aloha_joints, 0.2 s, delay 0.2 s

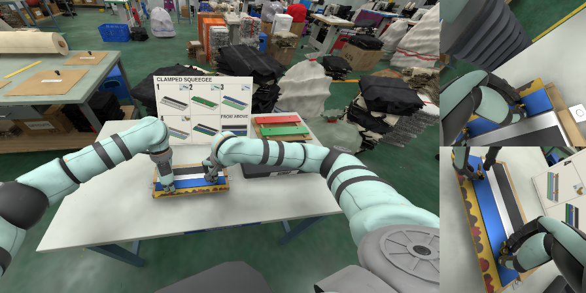R joints 54 49 -54 118 79 -100 83, 436 -124 61, -23 -8 -97, 91 32 -25, 17, tips 13 25 105, 18 54 105, 3 54 106. L joints 76 25 -66 76 133 -117 -69, 461 30 61, 25 3 -97, 96 14 25, 16, tips 13 -25 105, 18 -54 105, 4 -54 105. Torso joints 240. Base. Camera 142 -29 564, 63 -25 -73, -32 -95 4
[1.328, 0.440, -1.152, 1.326, 2.314, -2.043, -1.201, 0.20, 0.013, -0.025, 0.105, 0.018, -0.054, 0.105, 0.004, -0.054, 0.105, 0.935, 0.863, -0.942, 2.067, 1.380, -1.741, 1.452, 0.21, 0.013, 0.025, 0.105, 0.018, 0.054, 0.105, 0.003, 0.054, 0.106, 0.240, 0.000, 0.000, 0.000]

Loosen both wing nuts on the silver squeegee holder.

[1.292, 0.496, -1.137, 1.393, 2.211, -1.828, -0.910, 0.04, 0.014, -0.038, 0.101, 0.018, -0.047, 0.103, 0.004, -0.050, 0.104, 0.911, 0.871, -0.896, 2.016, 1.456, -1.596, 0.928, 0.03, 0.014, 0.038, 0.101, 0.018, 0.046, 0.103, 0.004, 0.048, 0.103, 0.239, 0.000, 0.000, 0.000]
